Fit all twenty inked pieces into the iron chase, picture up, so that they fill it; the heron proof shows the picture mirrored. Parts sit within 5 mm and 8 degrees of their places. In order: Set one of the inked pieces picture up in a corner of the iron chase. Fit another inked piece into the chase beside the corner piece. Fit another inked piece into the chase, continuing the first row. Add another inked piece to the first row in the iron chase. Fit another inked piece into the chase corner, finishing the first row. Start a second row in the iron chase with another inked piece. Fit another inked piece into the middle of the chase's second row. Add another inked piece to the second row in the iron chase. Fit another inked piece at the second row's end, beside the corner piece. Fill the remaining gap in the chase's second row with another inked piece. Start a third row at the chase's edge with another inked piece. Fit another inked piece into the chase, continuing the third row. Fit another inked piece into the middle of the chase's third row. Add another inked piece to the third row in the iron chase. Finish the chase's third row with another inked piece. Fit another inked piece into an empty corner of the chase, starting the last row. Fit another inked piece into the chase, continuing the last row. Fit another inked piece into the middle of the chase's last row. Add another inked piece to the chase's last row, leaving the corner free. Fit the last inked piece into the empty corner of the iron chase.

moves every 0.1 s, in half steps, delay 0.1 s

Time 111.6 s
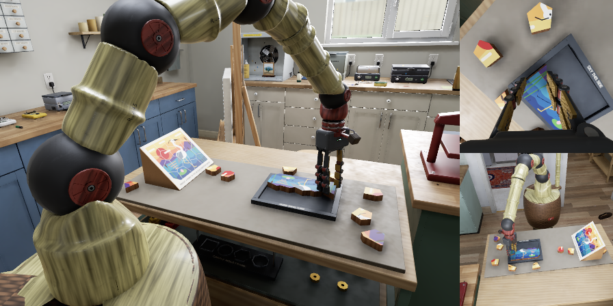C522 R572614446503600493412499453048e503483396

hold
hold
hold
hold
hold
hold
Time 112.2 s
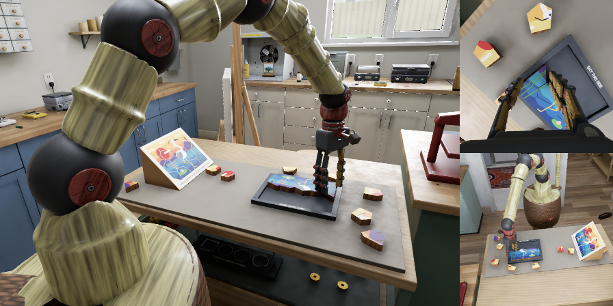C522 R572614446503600493412499453063e503483396

R499490495502500501495
R499484486
R505480466502498501500
R508482445502496501500
R514486418502494501500
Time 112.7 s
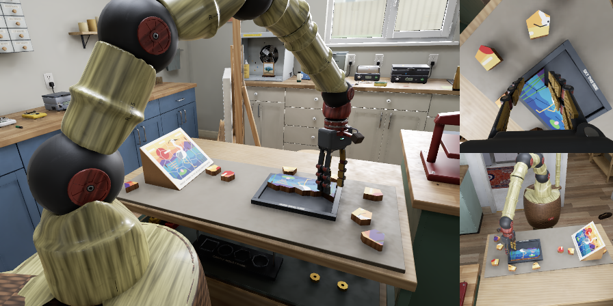C522 R573612441502600494412499452058e503480392

R519492398503492502500
R522496384503490502500
R524498378503490502500
R523498375503490502500
R523496379503492502500
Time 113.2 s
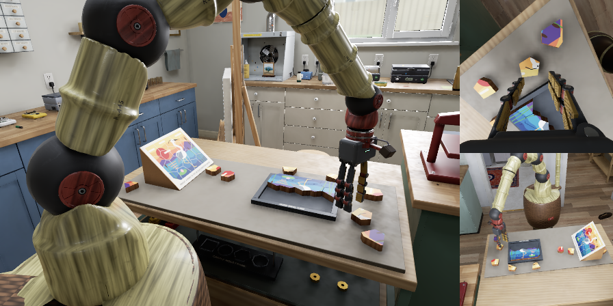C522 R579611413501600498416499445058e505475377

R520498389502492501500
R517500406502494501500
R512502431500494500500
R507504456
R501506478
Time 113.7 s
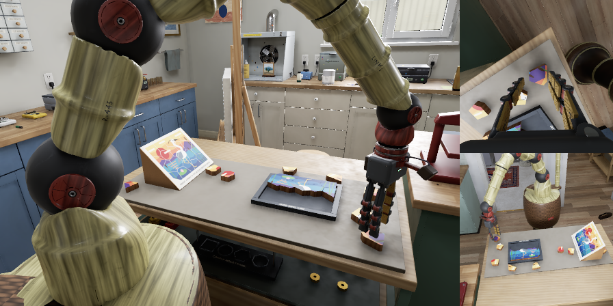C522 R583612392500600500420500440058e508473366

R500504491500500500500
hold
hold
hold
R498504499
R498514499
